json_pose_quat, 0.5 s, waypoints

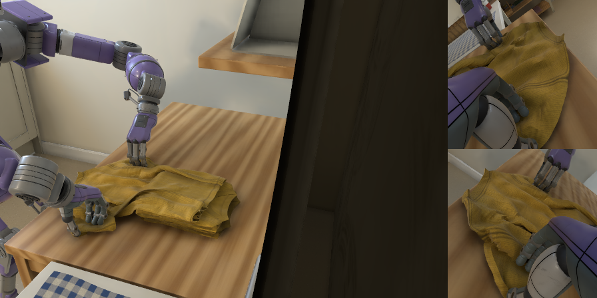R 602 -215 16, 0 0 -100, -2 100 0, 32, tips 15 23 124, 21 70 125, 4 70 125, -12 71 122. L 550 87 17, 0 0 -100, -21 98 0, 32, tips 15 -24 125, 21 -70 125, 4 -70 125, -13 -71 122. Base. Camera 1136 -702 592, -32 81 -49, 92 38 3
{"right": {"position": [0.602, -0.215, 0.016], "rotation": [0.001, -0.011, 1.000, 0.000], "gripper": 0.032, "thumb": [0.015, 0.023, 0.124], "index": [0.021, 0.070, 0.125], "middle": [0.004, 0.070, 0.125], "ring": [-0.012, 0.071, 0.122]}, "left": {"position": [0.550, 0.087, 0.017], "rotation": [0.003, -0.107, 0.994, 0.002], "gripper": 0.032, "thumb": [0.015, -0.024, 0.125], "index": [0.021, -0.070, 0.125], "middle": [0.004, -0.070, 0.125], "ring": [-0.013, -0.071, 0.122]}, "base": [0.000, 0.000, 0.000]}

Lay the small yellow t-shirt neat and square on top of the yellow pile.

{"right": {"position": [0.603, -0.223, 0.014], "rotation": [0.000, -0.011, 1.000, -0.001], "gripper": 0.015, "thumb": [0.015, 0.031, 0.124], "index": [0.021, 0.062, 0.125], "middle": [0.004, 0.061, 0.125], "ring": [-0.012, 0.060, 0.122]}, "left": {"position": [0.549, 0.094, 0.014], "rotation": [0.001, -0.107, 0.994, 0.001], "gripper": 0.014, "thumb": [0.015, -0.033, 0.125], "index": [0.021, -0.061, 0.125], "middle": [0.004, -0.061, 0.125], "ring": [-0.013, -0.061, 0.122]}}
